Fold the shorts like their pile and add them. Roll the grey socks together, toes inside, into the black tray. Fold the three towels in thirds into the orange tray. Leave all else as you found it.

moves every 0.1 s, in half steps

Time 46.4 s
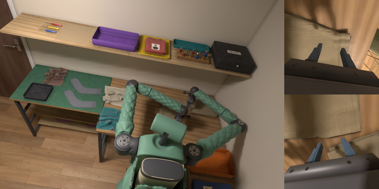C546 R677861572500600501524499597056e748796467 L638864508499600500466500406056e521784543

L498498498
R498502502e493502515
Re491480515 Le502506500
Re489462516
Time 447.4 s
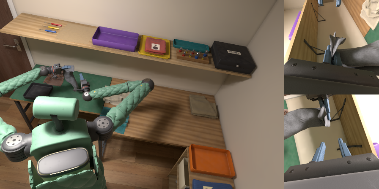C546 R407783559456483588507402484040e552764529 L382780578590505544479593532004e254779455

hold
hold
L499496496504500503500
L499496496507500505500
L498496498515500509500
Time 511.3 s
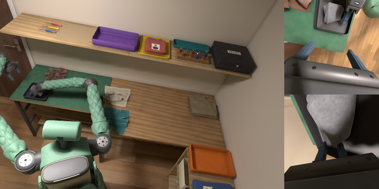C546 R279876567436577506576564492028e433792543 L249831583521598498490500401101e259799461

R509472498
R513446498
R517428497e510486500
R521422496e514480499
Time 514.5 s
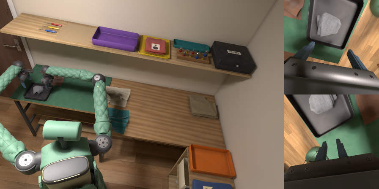C546 R321848575489599498536506593028e450779544 L272846578506600500498500400101e252804452

R524502502503472493500 L524510492499498504500
R524504502503472493500e486512501 L524512492499498504500
R524506502503470493500 L524512492501498504500
R520504500503474493500 L522508494501498504500
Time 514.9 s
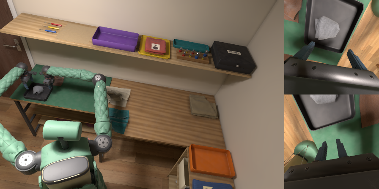C546 R327850576496600499512502599028e451779544 L278850576502600500499500400101e251805452

R516504501503478494500 L519506495499498504500
R512502500501484496500 L515504497
R510500500500490498500 L509502496
L505498497
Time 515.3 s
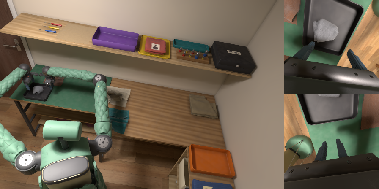C546 R329851576499600499499501600028e452779544 L280851576501600500500500400101e251805452

hold
hold
hold
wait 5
B503501499
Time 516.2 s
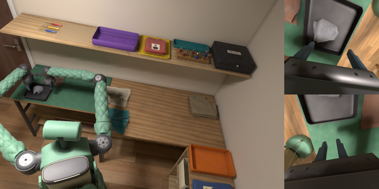C546 R329851576499600500499500600028e452779544 L280851576501600500500500400101e251805452

L500496500 B507502497
L500498502 B511503495
B514504493
B518504492
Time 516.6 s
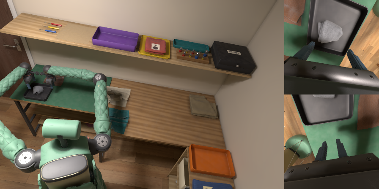C546 R329851580499600500500500600028e452780548 L280851580501600500499500400101e250806459

B520505491
B521505490
B523506489
B524506490
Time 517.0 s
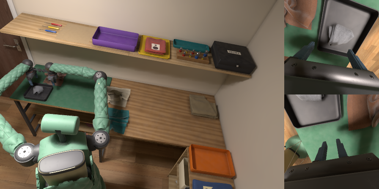C546 R330851592499600500504500600028e452780555 L281851594501600500496500400101e247805472

B525506489
B525506489
B524506489
B521506490
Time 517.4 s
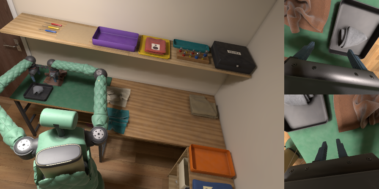C546 R331852604499600500507500600028e451780563 L282852608501600500493500400101e244805487

B520505491
B518504492
B515504493
B511503495
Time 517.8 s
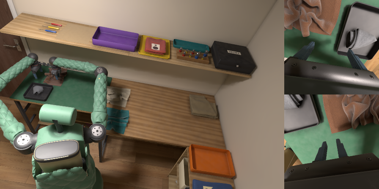C546 R332851612499600500509500600028e451779569 L283851617501600500490500400101e242805498

B507502497
B504501498
hold
hold
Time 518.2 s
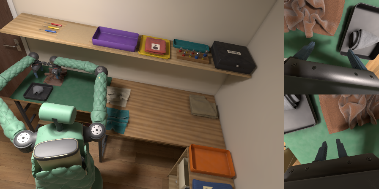C546 R332851615499600500510500599028e451779570 L284851620501600500489500401101e242805500

hold
hold
R500506498500500500506
R500516498502500500500
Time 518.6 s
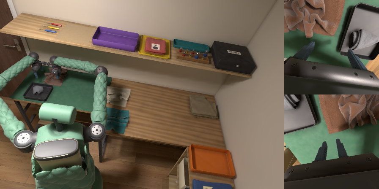C546 R332851615499600500510500599028e451780570 L284851620501600500489500401101e242805501

R498532498
R498548498504500499500
R496558497504500499500e474536507
R496560497504500499500e474538507
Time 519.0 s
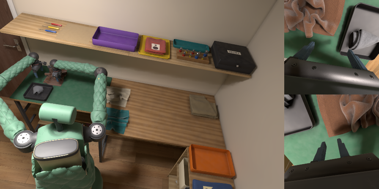C546 R332860615500600502510498599034e450784571 L284851620501600500489500401101e242805500

R498558498506500499500e476538508
R500554498e480536507
R502546498504500501500
R502542498
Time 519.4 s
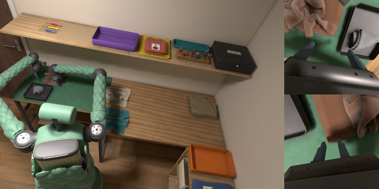C546 R331874615500600505510495599034e448788572 L284851620501600500489500401101e242805500

R500534498
R502526500
R502516498
R502508498
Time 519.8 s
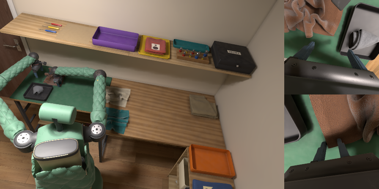C546 R331881615500600506510494599034e448792573 L284851620501600500489500401101e242805500

hold
hold
hold
R504502503504500499492
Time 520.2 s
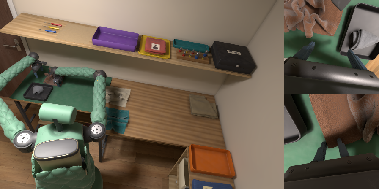C546 R331881615500600507510493599034e448792573 L284851620501600500489500401101e242805501

R504502509511500498500
R504502513513500498500
R505502515512500500492 L502496498
R504504513e486506499
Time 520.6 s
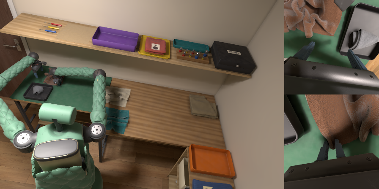C546 R331881617501599514510486599021e447791573 L284851620501600500489500401101e242806501

R503504507504500499492
R503504507
R504502503502500500495
hold
